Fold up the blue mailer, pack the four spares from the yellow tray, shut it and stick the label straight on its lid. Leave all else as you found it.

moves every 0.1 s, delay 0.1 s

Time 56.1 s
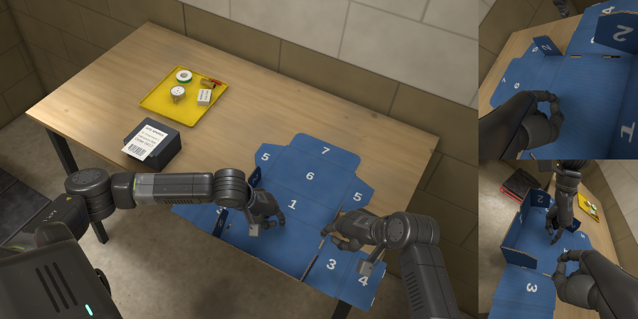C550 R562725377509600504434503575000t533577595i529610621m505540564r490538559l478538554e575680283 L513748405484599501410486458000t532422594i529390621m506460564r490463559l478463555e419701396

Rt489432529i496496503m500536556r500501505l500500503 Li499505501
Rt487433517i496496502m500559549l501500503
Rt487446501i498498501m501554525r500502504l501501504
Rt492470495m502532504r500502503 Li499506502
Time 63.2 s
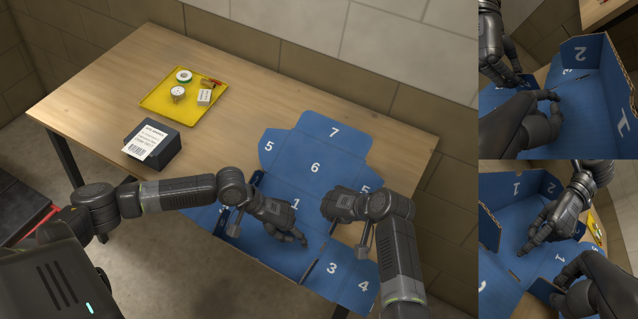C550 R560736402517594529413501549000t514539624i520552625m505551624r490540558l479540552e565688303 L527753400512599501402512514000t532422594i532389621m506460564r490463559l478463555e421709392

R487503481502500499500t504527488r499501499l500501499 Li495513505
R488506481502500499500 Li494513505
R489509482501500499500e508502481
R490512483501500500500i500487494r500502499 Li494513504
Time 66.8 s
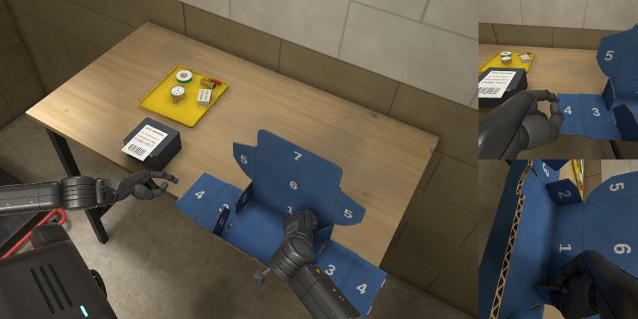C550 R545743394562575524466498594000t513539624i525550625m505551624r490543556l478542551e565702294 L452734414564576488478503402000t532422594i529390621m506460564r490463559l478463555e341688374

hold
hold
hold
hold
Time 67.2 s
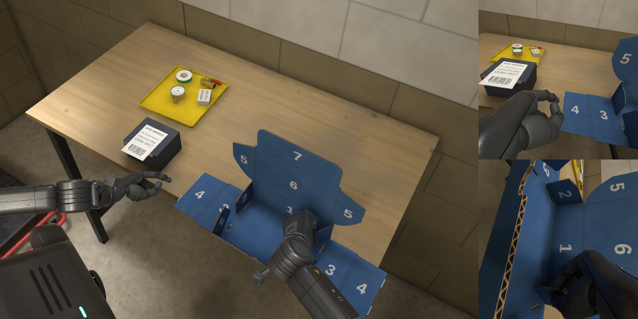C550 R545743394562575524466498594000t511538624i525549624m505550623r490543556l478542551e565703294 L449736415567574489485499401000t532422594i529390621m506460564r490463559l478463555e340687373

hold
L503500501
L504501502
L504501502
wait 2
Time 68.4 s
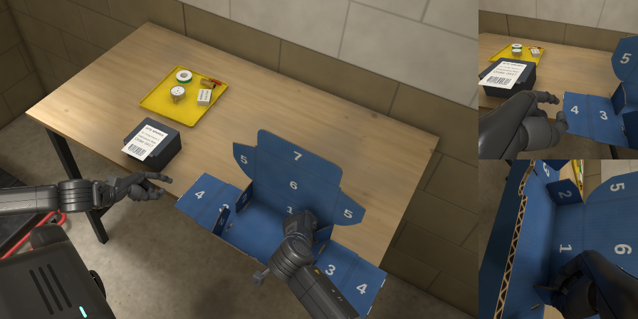C550 R545743394562575524466498594000t511538624i525549624m505550623r490543556l478542551e565703294 L450736416567574489485499401003t530445615i527392623m505461588r490462560l478463555e341688373

Lt490540497m501454512l501500502
Lt494521496m501478500r500499503l500500501
Ll500500501
Lr500500501
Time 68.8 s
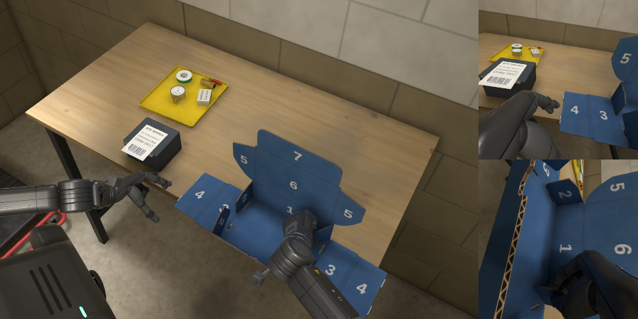C550 R545743394562575524466498594000t511538624i525549624m505550623r490543556l478542551e565703294 L450736416567574489485499401096t516508624i524397625m506397626r490460565l479462558e341688373

Lt500494501i500501500m500502500l500499501
L502506503t500488501i500506500m500508500
L501512504t500485501i500509500m500512500
L501517505499501501500t500487500m500512500
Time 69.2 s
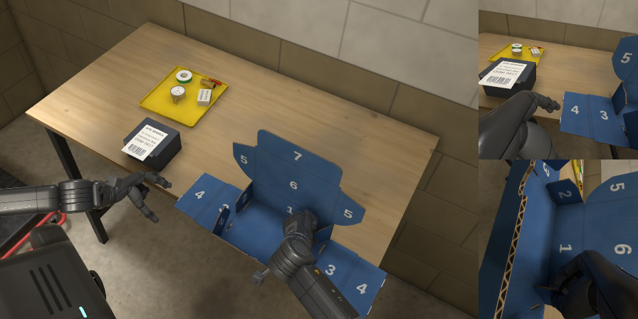C550 R545743394562575524466498594000t511538624i525549624m505550623r490543556l478542551e565703294 L450737416567574489485499401087t515503624i523403627m506399625r490460566l478461559e341688373

L500516506t500494500i500508499m500512500
L501516506500501500500t500494500i500508499m500510500
L501517505t500489500i500503500m500504500r500499500
L501517505t500497500i500501500m500501500
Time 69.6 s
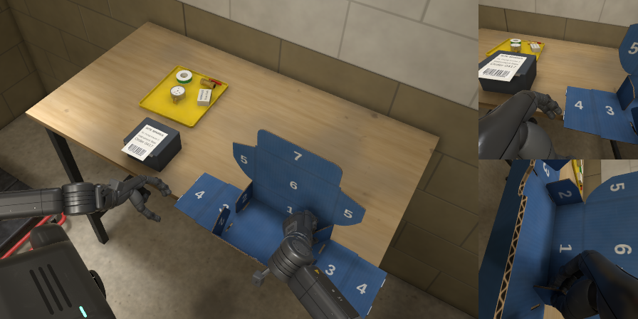C550 R545743394562575524466498594000t511538624i525549624m505550623r490543556l478542551e565703294 L450744418567574488484499401064t515493624i523414625m506413625r490460566l478461559e342691373

L500517506t500497500i500503500m500502500
L500517506500501500500t500503500i500503500
L501517505
L506519501
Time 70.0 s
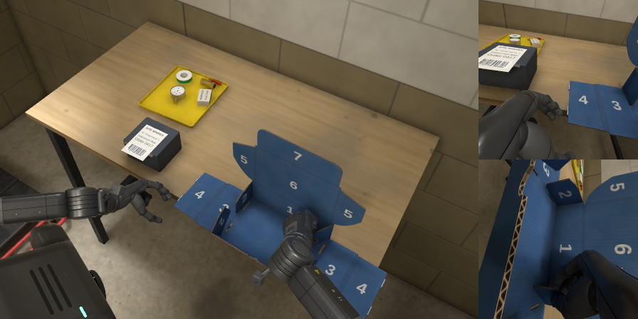C550 R545743394562575524466498594000t511538624i525549624m505550623r490543556l478542551e565703294 L449750420567573487483499401059t515489624i523416625m506415625r490459566l478461559e343695373

L512521496
L518524491500500501500
L521523489
L518509490
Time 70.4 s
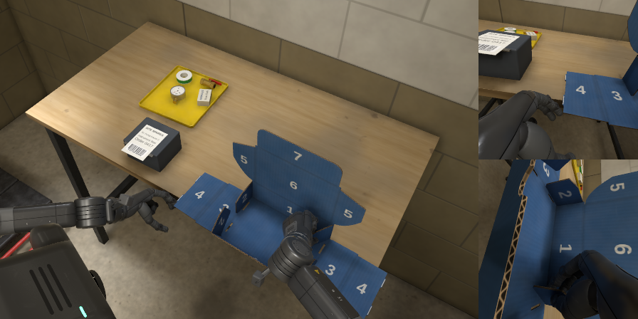C550 R545743394562575524466498594000t511538624i525549624m505550623r490543556l478542551e565703294 L453759417566574487483499402059t515490624i523416625m506416625r490459566l478461559e346702373

L513490493
L508474496
L508468497501501501500
L511467495505503502500e500487508
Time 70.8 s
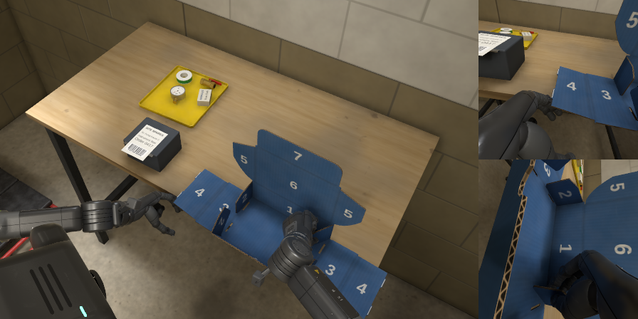C550 R545743394562575524466498594000t511538624i525549624m505550623r490543556l478542551e565703294 L458755415566574488483499401060t515490624i523415625m506416625r490459566l478461559e348706373

L515468492509504504500i501501500
L520473487512501508500
L524478483514497512500
L528481479516494514500
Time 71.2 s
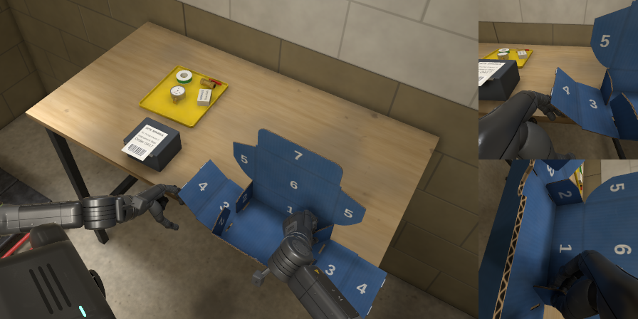C550 R545743394562575524466498594000t511538624i525549624m505550623r490543556l478542551e565703294 L462743411560580496481510402060t515490624i523415625m506416625r490459566l478461559e350704376

L529484478516492515500i501502500
L531485478517490515500
L531487479517489514500
L533490479515488512500e576529506
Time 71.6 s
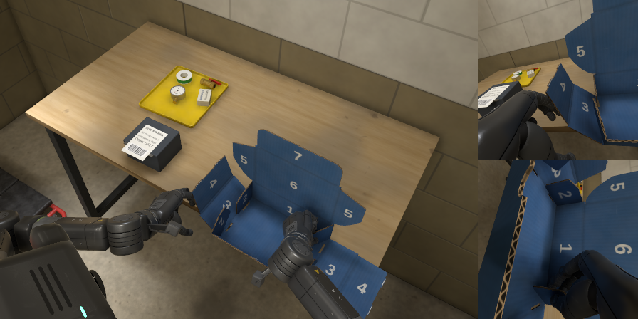C550 R545743394562575524466498594000t511538624i525549624m505550623r490543556l478542551e565703294 L472737404543588521489528405060t515490624i524415625m506416625r490459566l478461559e369718380

L533493481514488510500
L532495490512490508500
L531497500510494506500i500502500
L529498509509501504500
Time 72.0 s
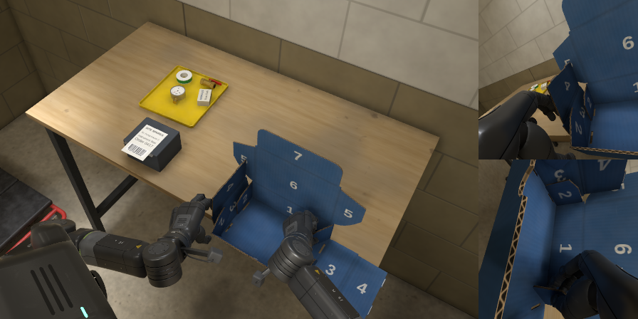C550 R545743394562575524466498594000t511538624i525549624m505550623r490543556l478542551e565703294 L483733399528586542498544410059t515490624i524416625m506416625r490459566l478461559e396728381

L528499512508508503500
L527499506505516504500i501500500
L526500497502522506500e496486512
L524502494496524510500i502500501
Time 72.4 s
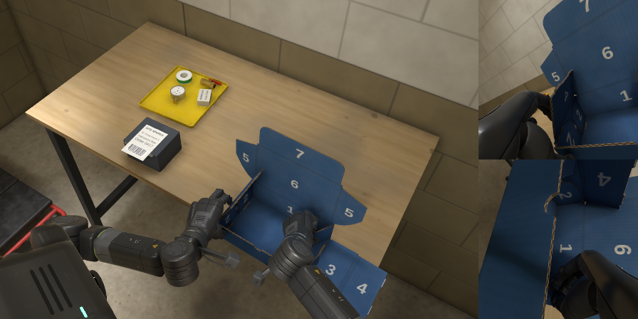C550 R545743394562575524466498594000t511538624i525549624m505550623r490543556l478542551e565703294 L492732402529584546485552416061t514492624i522416625m506416625r490459566l478461559e403726383

L523505495490523515500
L518507499485520519500t501496500i502503500m500502500
L513507501484519520500t501492500i500505500m500504500r500500498l501500499
L509508503484517521500r500500497l501499497
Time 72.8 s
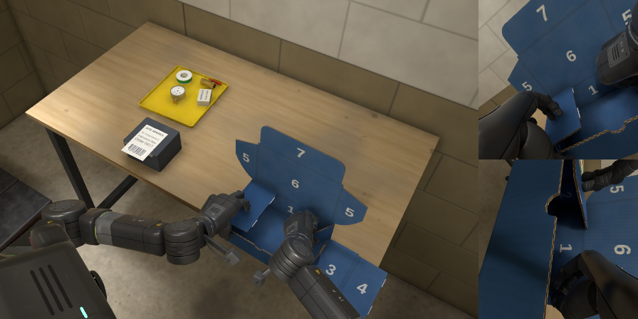C550 R545743394562575524466498594000t511538624i525549624m505550623r490543556l478542551e565703294 L499733400522593528453535419061t514492624i524416626m506415625r490459566l478461559e403719388

L507510504484516523500t501491500i499503500m501506500
L504506505484516522500t501492500i500503500m501506500r500500497l501500497
L500502506485519521500t501495500r500500497l500500498e511476512
L497498506487521519500l500500498
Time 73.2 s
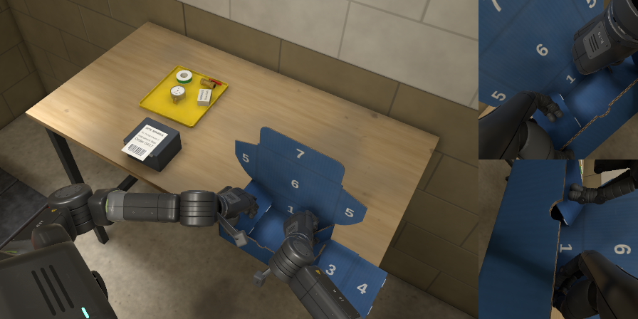C550 R545743394562575524466498594000t511538624i525549624m505550623r490543556l478542551e565703294 L501735400498600507431504428050t516484625i523419626m507420624r490460562l479461556e409711393

L495495506489522518500i500501500m500503501r500499498l500499499
L494496507492524514500t499499500r500499500
L494497508496527511500t499500500r500500501l500500501
L494499508500529508500t499500500i500501500m499503500r500500502l500501502
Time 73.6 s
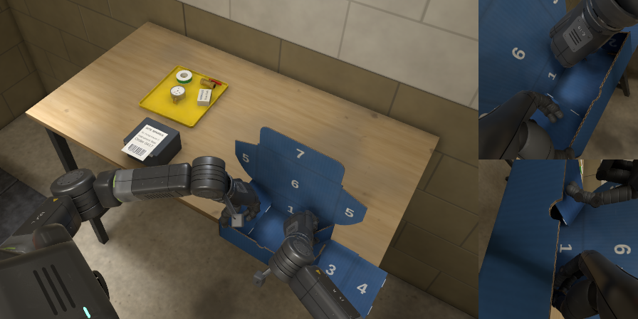C550 R545743394562575524466498594000t511538624i525549624m505550623r490543556l478542551e565703294 L498733401478597499414480454048t516483625i523421626m507421625r490459560l479460554e413703397

L494500508502529506500t499506500i500496500m499495500r500500502l500501502
L495502509504528501500i500497500m499496500r500500502
L495505510506528497500t499506500i500495500m499493500r500500502l500500502
L496505507505519496500m499494501r500500502
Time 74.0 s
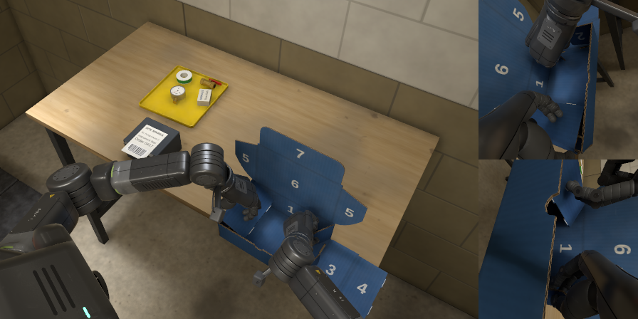C550 R545743394562575524466498594000t511538624i525549624m505550623r490543556l478542551e565703294 L497732404475596512404476489055t515488625i523418626m507419625r490459563l478461557e411699398

Lt500502500m499494501r500500502
Lr500500502l501500502
R501501501500500500500 L501500501500500500500
hold
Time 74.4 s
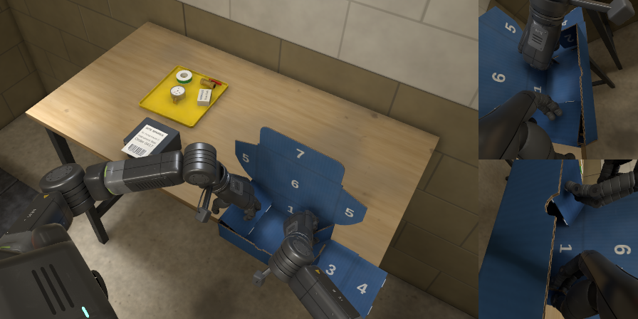C550 R545743394562575524466498594000t511538624i525549624m505550623r490543556l478542551e565703294 L496733405480596519402479500060t515491625i523416626m506414625r490459565l479461559e408700398

hold
hold
Lm501499501
Lm501500501r500501500
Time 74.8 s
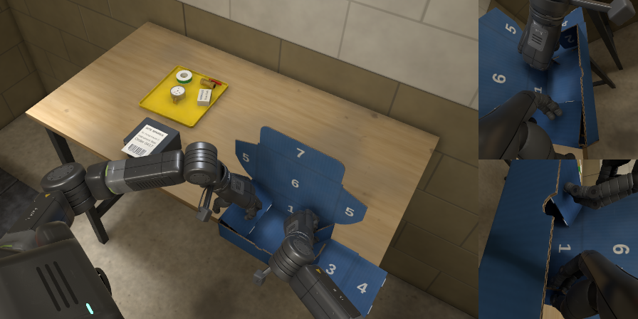C550 R546742395562575524466498594000t512538624i525549624m505550624r490543556l478542551e565703294 L496733406480596519402480501061t515491625i523416626m506413625r490459566l479461559e408700398

R500505499499500500500 L498502501500503500500m501501500
R501509499498500500500 L497504502501508499500
R501513499497500500500 L495506503502511498500m500502500
R501517498 L494506503503513497500
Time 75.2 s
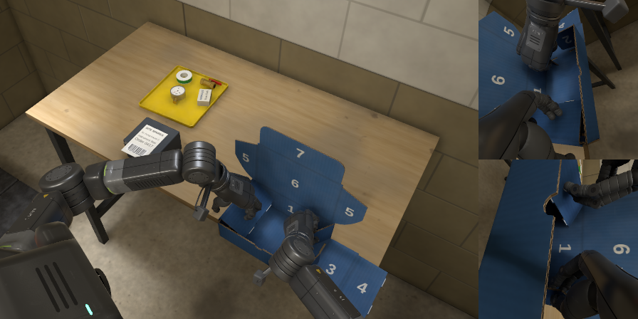C550 R546743395562575524466498594000t512538624i525549624m505550623r490543556l478542551e565703294 L496733406483596521402481507061t515491625i523416626m506414625r490460566l479461560e407700398

R501518498497501500500 L496508505504517495500
L498511507505522494500m501504500
L501514509506526494500
L502515509506526495500
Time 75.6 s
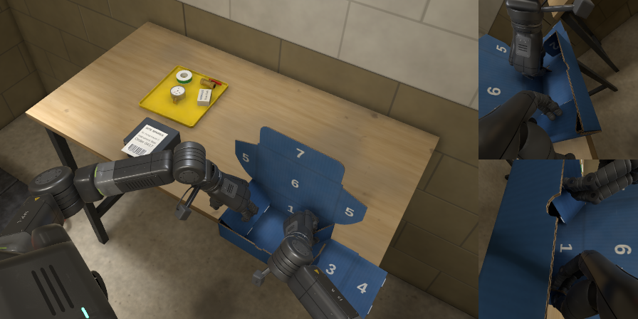C550 R545743395563574523467498594000t510538623i525549624m505550623r490543556l478542551e565703295 L495735408496595530405487529060t515491625i523416626m506415625r490460566l479461560e401702397

L502516507508522503500
L500517504512514514500m500501500
L500513502512507516500i501501500m499500500
Lm499499500
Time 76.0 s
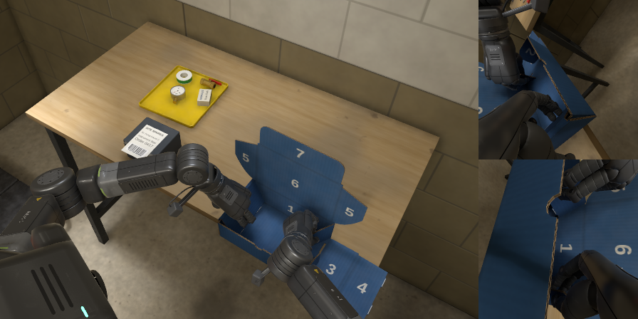C550 R545743395563574523467498594000t510538623i525549624m505550623r490543556l478542551e565703295 L495741411498591542417475550060t515491625i523415625m507417625r490460566l479461560e402703397

L500502501502500503500
Lm500499500
Li500502500
Lt501494500i497500500m498507500
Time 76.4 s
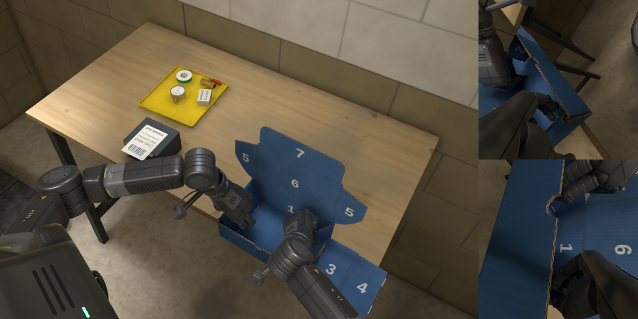C550 R545743395563574523467498594000t510538623i525549624m505550623r490543556l478542551e565703295 L495742411494589545419469550060t515491625i524415625m506416625r490460566l479461560e405701398

Lt503478500m497508502
Lt503475499m498515497
Lt504468493i499507500m500501499
Lt504468489i501509501m500511499
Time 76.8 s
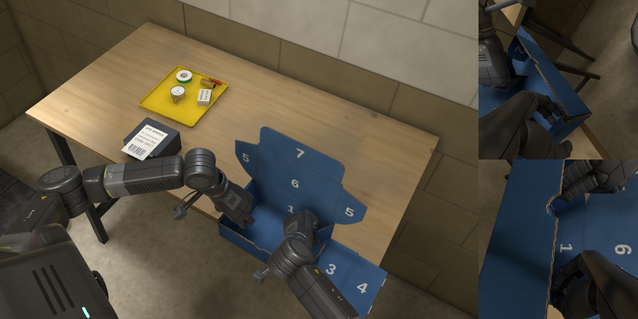C550 R545743395563574523467498594000t510538623i525549624m505550623r490543556l478542551e565703295 L495742410494589545419469550035t518470624i521415625m503424625r490460566l479461560e405701398

Lt504472488i502514499m500508501
Lt504471485i502515498
Lt503472484i502515497
Lt503472483i501515496m500504500
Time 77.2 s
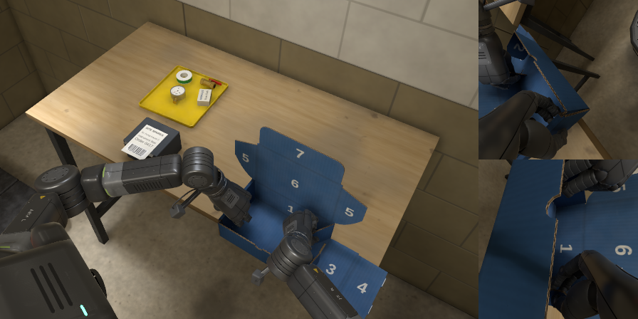C550 R545743395563574523467499594000t510538624i525549624m505550623r490543556l478542551e565703295 L494742412493589545419468549009t520454620i523429625m503430627r490460566l479461560e404701398

R502517497497499501500 Lt502472481i500515496m500502501
Lt502472481m500503501
Lm500504501
hold
hold
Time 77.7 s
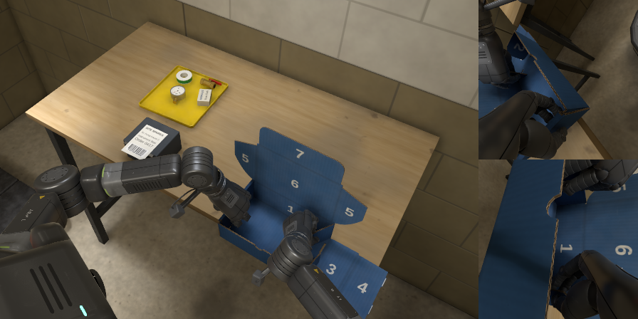C550 R545743395563574523467499594000t510538623i525549624m505550623r490543556l478542551e565703294 L494742412493589545419469549006t520453620i526432625m503431628r490460566l479461560e404701398

R502512499497499502500t508529487i495490495m500490495 L505501500496500496500t495508503i498500500m503508496
R503508499497498502500t507524490i496492496m500492496 L504502504493500491500t496504502i498502500m503510495r500499498l500500498
R504503500497497503500t507520493i497493497m501494497 L503502507492500488500t496501501i498502500r500500497
R506500500497496502500t507517494i499494497m502495497 L500502509493500489500t500494498i499502500m500505498r500500497l501500497
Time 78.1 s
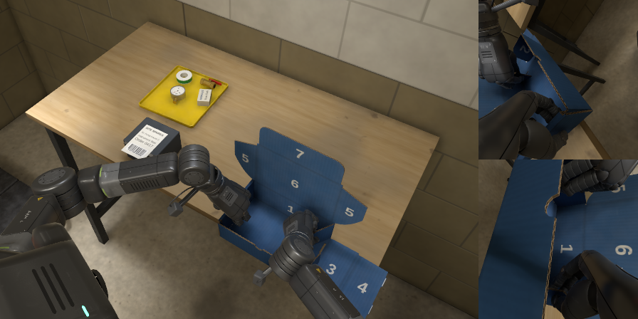C550 R545743395561575523465499594000t510538623i523550625m504551624r490543556l478542551e565703294 L495742412500592540417478551009t517459623i524433625m506436626r490460564l479461559e402703397

R507499498496490504500t506515495i499494498m501495498 L498503508493500490500r500500497
R508499493495484507500t504513496 L497504506494499491500t502493497r500500497l501499498
R510499489494479509500t503512497i498494498m500495498 L496507503496499494500r500500497l500500498
R510499488493476510500t503511497i498495498 L497510500t502493497r500499497l500500498
